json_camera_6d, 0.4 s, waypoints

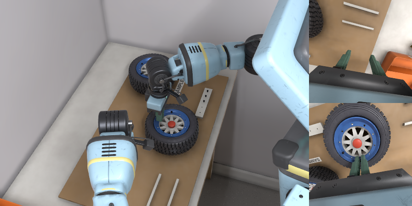R 19 46 1285, 3 68 73, -34 70 -63, 5. L -93 194 1089, 4 68 73, -33 70 -63, 57. Base. Camera 1078, -4 -68 -74
{"right": {"position": [0.019, 0.046, 1.285], "rotation": [0.941, 0.227, -0.249, -0.336, 0.700, -0.631], "gripper": 0.005}, "left": {"position": [-0.093, 0.194, 1.089], "rotation": [0.942, 0.219, -0.254, -0.333, 0.699, -0.632], "gripper": 0.057}, "base": [0.000, 0.000, 0.000]}

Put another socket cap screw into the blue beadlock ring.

{"right": {"position": [0.019, 0.052, 1.292], "rotation": [0.942, 0.227, -0.249, -0.335, 0.700, -0.631], "gripper": 0.000}, "left": {"position": [-0.093, 0.194, 1.089], "rotation": [0.942, 0.219, -0.254, -0.333, 0.699, -0.632], "gripper": 0.057}, "base": [0.000, 0.000, 0.000]}
